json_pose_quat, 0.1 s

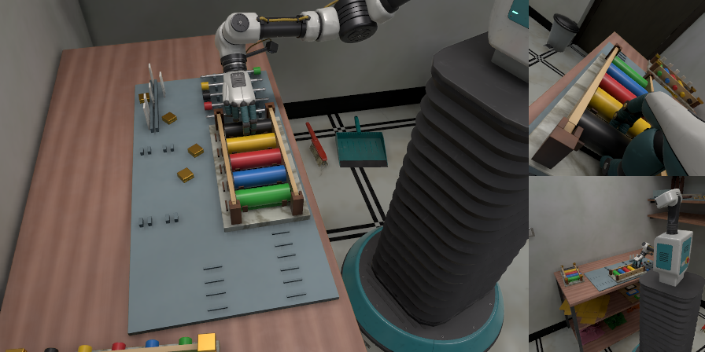R 480 -360 876, 8 21 -97, 33 92 23, 35, tips 15 22 124, 24 71 125, 6 72 125, -10 43 56, -22 42 51. Base. Camera 873 416 1621, -34 -59 -73, -86 50 -1
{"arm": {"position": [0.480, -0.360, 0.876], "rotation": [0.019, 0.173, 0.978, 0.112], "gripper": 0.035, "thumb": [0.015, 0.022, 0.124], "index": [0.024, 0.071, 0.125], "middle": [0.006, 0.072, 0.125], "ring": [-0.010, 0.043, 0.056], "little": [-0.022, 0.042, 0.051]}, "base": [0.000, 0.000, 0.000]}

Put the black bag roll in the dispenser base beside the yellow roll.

{"arm": {"position": [0.479, -0.361, 0.876], "rotation": [0.019, 0.173, 0.978, 0.111], "gripper": 0.020, "thumb": [0.017, 0.033, 0.122], "index": [0.023, 0.065, 0.124], "middle": [0.006, 0.067, 0.123]}}
